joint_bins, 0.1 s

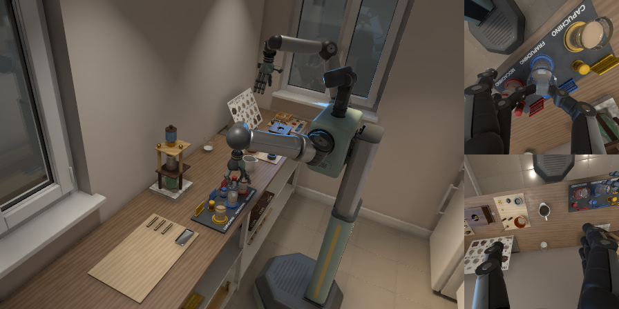R joints 156 12 -141 80 -84 66 40, 525 -194 562, 0 0 -100, 0 100 0, 126, tips 0 -75 145, 23 74 147, 0 74 147, -23 74 147. L joints 109 46 -119 122 -70 4 33, 441 229 175, -1 0 -100, 64 77 -1, 16, tips 0 19 144, 23 -78 145, 0 -15 146, -23 -78 145. Torso joints 795. Base. Camera -191 1505 1198, 39 -76 -52, -86 -50 9

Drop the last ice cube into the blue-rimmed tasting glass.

128 128 128 128 128 128 128 255 128 128 128 128 128 128 128 128 128 128 128 128 128 128 128 128 128 128 128 3 128 131 129 128 128 128 128 124 130 128 128 128 128 128 128 128
